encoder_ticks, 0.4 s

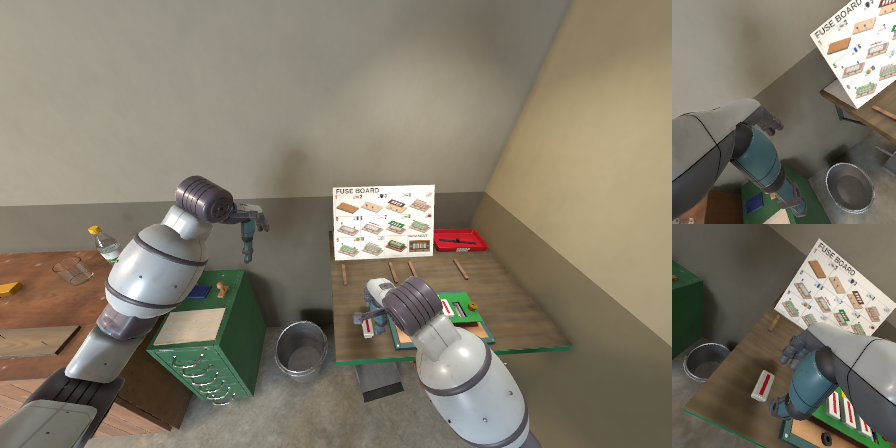R joints 22 24 -31 133 9 -97 33, 503 -78 85, -1 0 -100, 99 14 -1, 64, tips 21 15 153, 34 100 155, 9 100 154. L joints 37 37 -12 119 33 -97 26, 649 299 211, 0 0 -100, -100 0 0, 119, tips 21 13 152, 30 -130 154, 6 -130 154. Torso joints 550. Base. Camera 140 7 683, 79 6 -61, 8 -100 0
2303,2320,1699,3565,2156,949,2420,64,21,15,153,34,100,155,9,100,154,2474,2472,1915,3404,2425,950,2344,119,21,13,152,30,-130,154,6,-130,154,550,0,0,2048

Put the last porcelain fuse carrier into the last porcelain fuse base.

2286,2309,1672,3547,2121,974,2428,64,21,16,153,34,100,155,9,101,154,2472,2472,1916,3403,2425,951,2343,119,21,13,152,30,-130,154,6,-130,154,550,0,0,2048
